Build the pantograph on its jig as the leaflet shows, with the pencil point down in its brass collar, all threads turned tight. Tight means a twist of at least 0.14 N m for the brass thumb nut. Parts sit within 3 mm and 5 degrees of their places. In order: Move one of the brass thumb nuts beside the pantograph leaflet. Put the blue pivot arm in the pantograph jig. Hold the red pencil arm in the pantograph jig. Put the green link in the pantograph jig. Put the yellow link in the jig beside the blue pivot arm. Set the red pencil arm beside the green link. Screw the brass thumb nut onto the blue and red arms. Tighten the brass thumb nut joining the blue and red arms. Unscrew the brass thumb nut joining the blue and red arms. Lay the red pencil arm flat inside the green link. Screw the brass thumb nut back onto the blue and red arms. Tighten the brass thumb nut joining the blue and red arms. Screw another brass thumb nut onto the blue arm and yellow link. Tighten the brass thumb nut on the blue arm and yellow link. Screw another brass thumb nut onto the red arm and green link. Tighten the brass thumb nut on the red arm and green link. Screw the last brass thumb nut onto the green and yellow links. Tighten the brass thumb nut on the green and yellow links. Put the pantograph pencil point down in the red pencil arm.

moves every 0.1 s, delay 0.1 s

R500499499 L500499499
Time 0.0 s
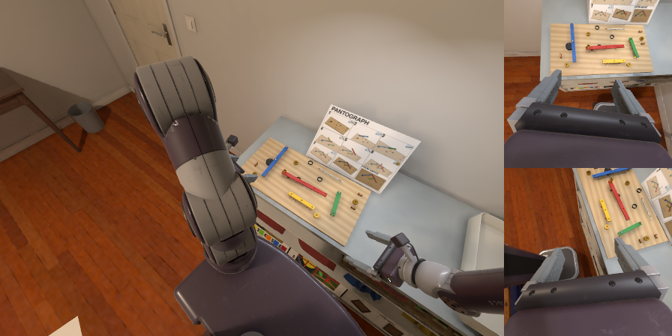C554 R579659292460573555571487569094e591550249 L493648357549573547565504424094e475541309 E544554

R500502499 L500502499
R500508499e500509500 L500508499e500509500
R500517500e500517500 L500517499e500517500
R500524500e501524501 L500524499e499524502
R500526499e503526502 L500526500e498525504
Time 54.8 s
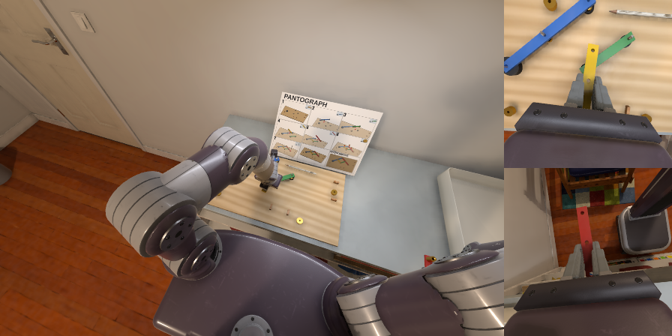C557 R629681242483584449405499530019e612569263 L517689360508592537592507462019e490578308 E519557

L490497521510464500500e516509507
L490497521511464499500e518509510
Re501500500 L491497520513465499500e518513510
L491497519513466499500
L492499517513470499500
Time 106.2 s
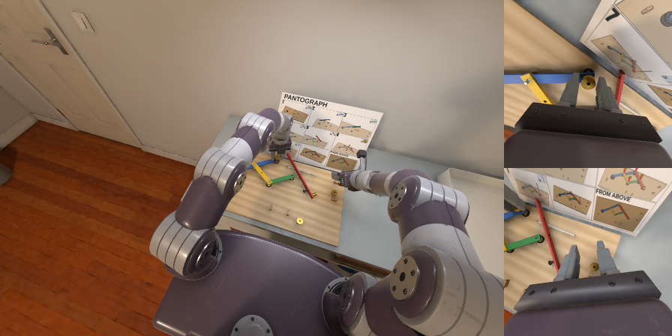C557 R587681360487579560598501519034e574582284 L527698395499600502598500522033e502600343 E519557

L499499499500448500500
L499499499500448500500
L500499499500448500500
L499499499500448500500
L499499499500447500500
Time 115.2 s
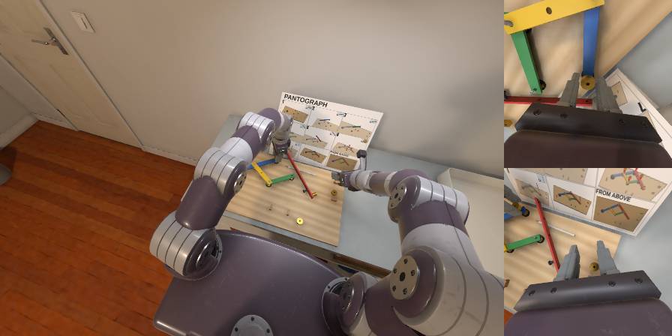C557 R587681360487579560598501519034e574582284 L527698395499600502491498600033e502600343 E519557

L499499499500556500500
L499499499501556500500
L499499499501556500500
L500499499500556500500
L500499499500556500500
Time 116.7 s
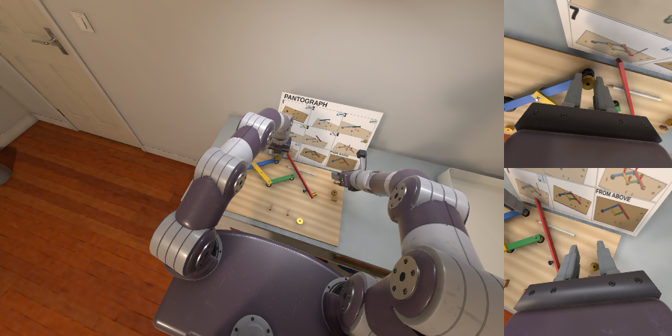C557 R587681360487579560598501519034e574582284 L527698395499600502597501476025e502600343 E519557

L499499499500477500500
L499499499500455500500
L499499499500445500500
L500499499500444500500
L500499499500444500500
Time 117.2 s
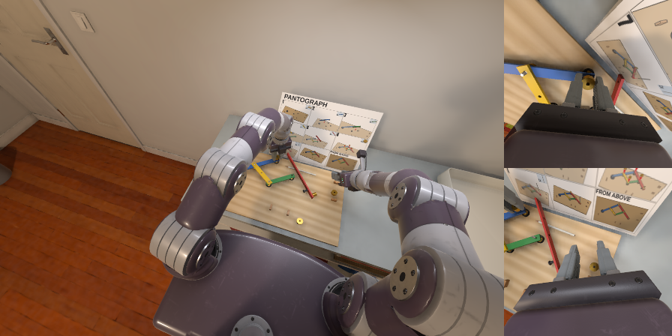C557 R587681360487579560598501519034e574582284 L527698395499600501593500537023e502600343 E519557

L500499499500444500500
L499499499500444500500
L499499499500444500500
L499499499500444500500
L499499499500444500500
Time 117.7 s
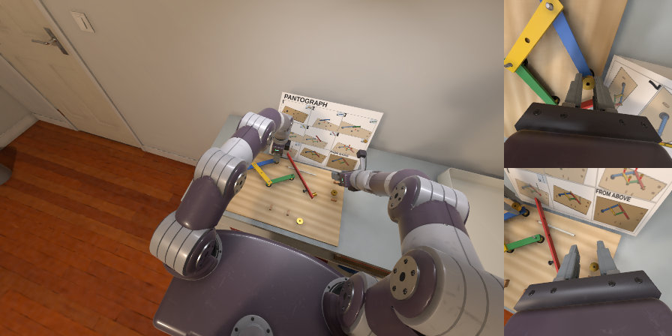C557 R587681360487579560598501519034e574582284 L527698395499600502518499598023e502600343 E519557

L499499500500444500500
L499499500500444500500
L499499499500444499500
L500499499500444499500
L500499499500443500500
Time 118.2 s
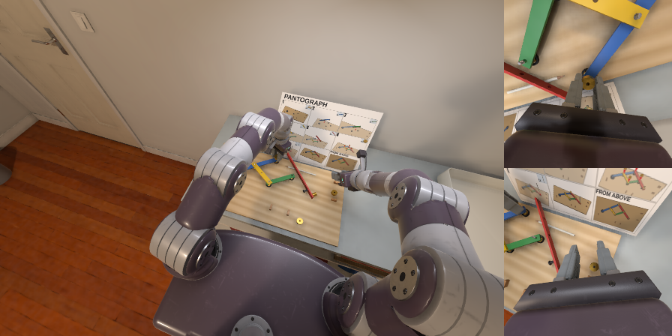C557 R587681360487579560598501519034e574582284 L527697395499600502426498567023e502600343 E519557

L500499499500443500500
L499499499500444500500
L499499499500444500500
L499499499500444499500
L499499499500444499500
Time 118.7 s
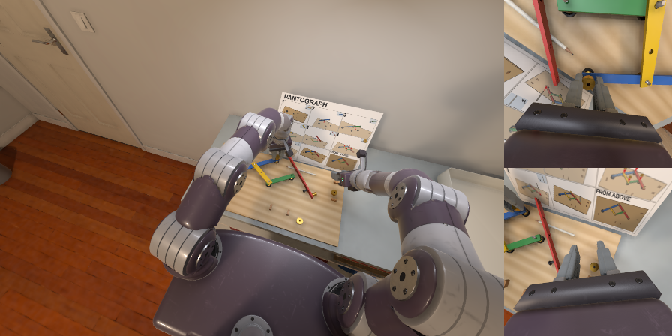C557 R587681360487579560598501519034e574582284 L527697396499600502404499472023e502600343 E519557

L499499499500444500500
L499499499500444500500
L499499499500444500500
L499499499500444500500
L499499499500444500500
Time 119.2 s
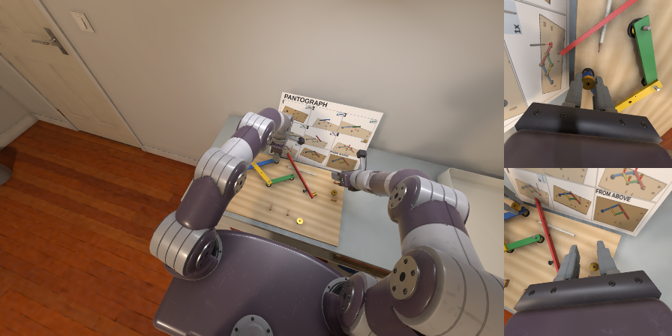C557 R587681360487579560598501519034e574582284 L527697395499600501473501404023e502600343 E519557

L499499499500444500500
L499499499500444500500
L499499499500447500500
L499499499501462500500
L499499499501479500510
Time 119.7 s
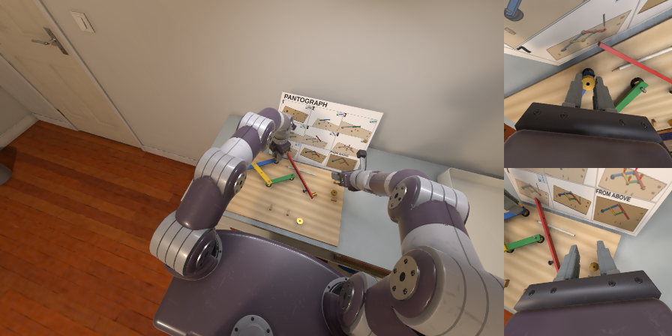C557 R587681360487579560598501519034e574582284 L527697395499600501564501423023e502600344 E519557

L499499499500492500500
hold
hold
L500499499500504500500
L500499499500522500500
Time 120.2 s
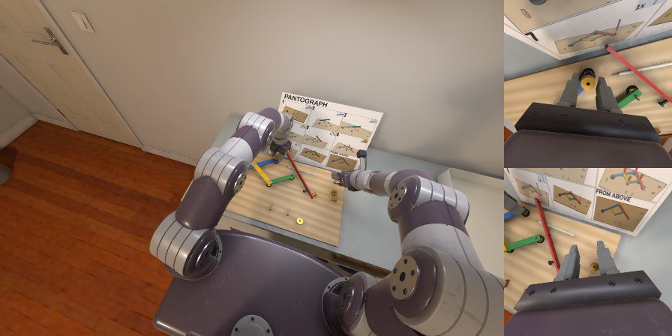C557 R587681360487579560598501519034e574582284 L527697395499600501572502431033e502600343 E519557

L500499499500543500500
L499499499500554500500
L499499499500556499500
L499499499500556499500
L499499500500556500500
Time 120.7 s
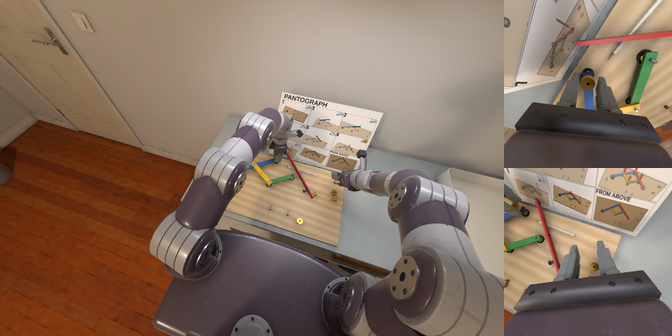C557 R587681360487579560598501519034e574582284 L527697395499600501500501400033e502600343 E519557

L499499499501556500500
L500499499500556500500
L500499499500556500500
L499499499500556500500
L499499499500556500500
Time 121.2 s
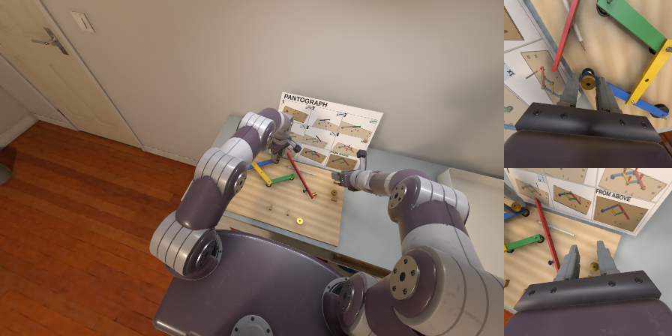C557 R587681360487579560598501519034e574582284 L527697395499600502415500448033e502600343 E519557

L499499499500556500500
L499499499500556500500
L499499499500556500500
L500499499500556500500
L500499499500556500500
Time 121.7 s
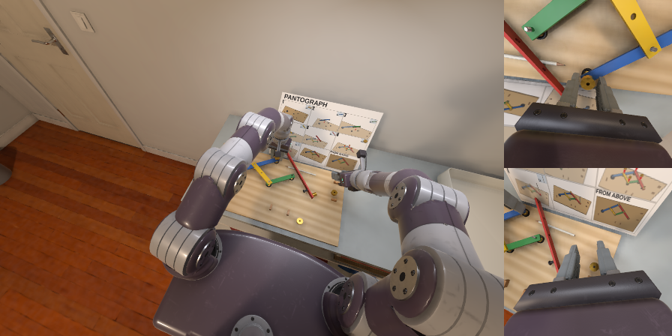C557 R587681360487579560598501519034e574582284 L527697395499600501411499545033e502600343 E519557

L499499499501556500500
L499499499501556500500
L499499499500556500500
L499499499500556500500
L499499500500556500500
